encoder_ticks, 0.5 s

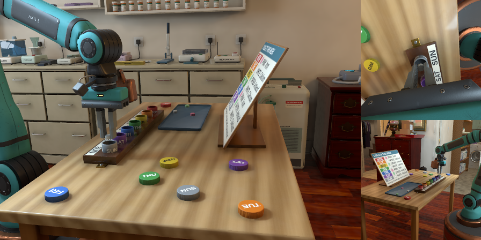R joints 33 -19 131 0 68 -103, 379 -209 830, 0 0 -100, -94 34 0, 16. Camera 489 -1068 1091, 9 96 -26, 99 -10 -3
2428,1837,3533,2049,2820,871,16

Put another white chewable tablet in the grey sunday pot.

2427,1842,3546,2050,2803,871,12
